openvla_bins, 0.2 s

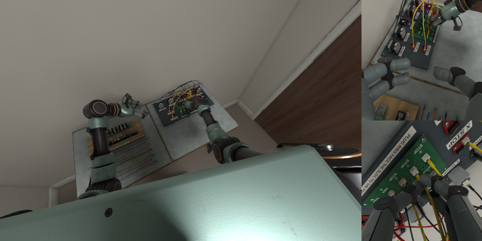R 35 -102 929, -36 -2 93, -88 -32 -34, 0, tips 0 -4 146, 12 5 148, -12 2 147. L -206 -64 670, 55 -10 83, 68 63 -37, 29, tips 0 24 129, 12 -23 130, -12 -23 130. Base. Camera 812, 0 -51 -86

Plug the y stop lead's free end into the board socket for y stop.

128 128 128 128 128 128 1 128 128 128 128 128 128 128 128 128 128 128 128 128 128 128 59 128 128 128 128 128 128 128 128 128 128 128 128
